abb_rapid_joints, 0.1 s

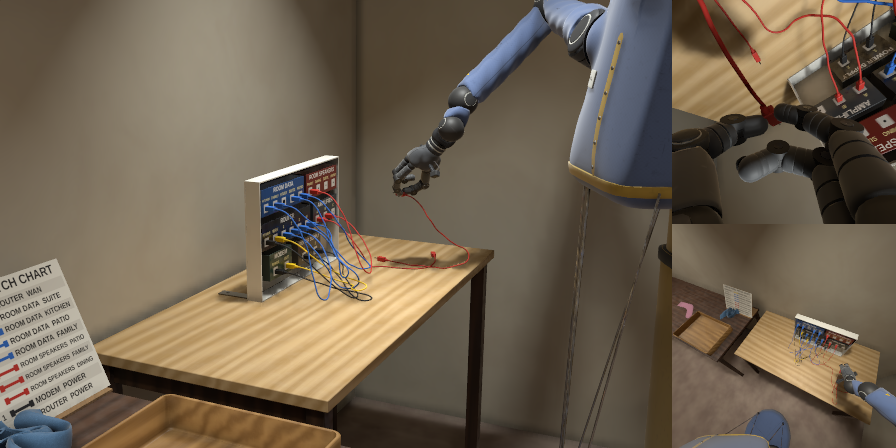R joints 30 104 -70 127 -19 -43 73, 518 -710 1068, 55 -34 -76, 80 47 37, 0, tips 0 -29 165, 15 -2 169, -15 -25 119. Torso joints 920. Base. Camera 826 1847 1573, -4 -97 -23, -100 4 0
MoveAbsJ [29.9,103.6,-69.8,127.3,-19.3,-42.6,72.7], vmax, fine, tool0;
g_MoveTo 0.0;
Set_thumb [0.0,-29.4,164.9];
Set_index [15.2,-2.3,168.9];
Set_middle [-15.2,-25.4,118.8];
Set_torso [919.9];
Set_base [0.0,0.0,0.0];

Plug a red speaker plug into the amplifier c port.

MoveAbsJ [30.5,99.0,-67.0,123.1,-21.9,-40.3,68.4], vmax, fine, tool0;
g_MoveTo 0.4;
Set_thumb [0.0,-16.0,160.6];
Set_index [15.2,-24.3,152.5];
Set_middle [-15.2,-25.4,118.6];
